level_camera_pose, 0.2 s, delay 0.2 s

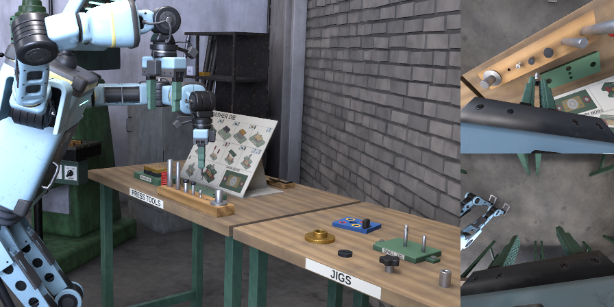R -163 145 1553, 0 100 -1, 78 0 -63, 74. L -86 380 2028, 1 100 0, 4 0 100, 11. Base. Camera 514, 0 17 99, 100 -2 0
R459536638500600499578500437074 L478595757501600500504500600011 B500500500

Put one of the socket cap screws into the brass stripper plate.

L470595782500600500452499588000
